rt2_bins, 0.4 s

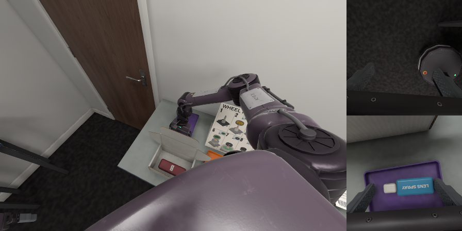R 432 -256 880, -18 30 -94, 85 53 0, 110. L 353 478 1046, 0 0 -100, 0 -100 0, 110. Base. Head -30 54. Camera 118 -36 1647, 51 -30 -81, -50 -87 0

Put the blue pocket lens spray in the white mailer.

0 129 126 122 128 128 128 0 128 128 128 128 128 128 0 128 128 128 128 128
